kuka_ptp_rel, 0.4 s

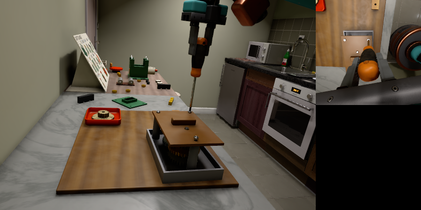R joints 11 5 71 -1 102 -128, 680 -120 290, 1 -2 -100, -89 -46 0, 33. Camera 775 509 334, 0 -95 -32, -100 -4 9

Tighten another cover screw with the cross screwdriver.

PTP_REL {A1 -0.07, A2 0.37, A3 -0.40, A4 -0.25, A5 0.88, A6 47.61}
GRIP(23.4)
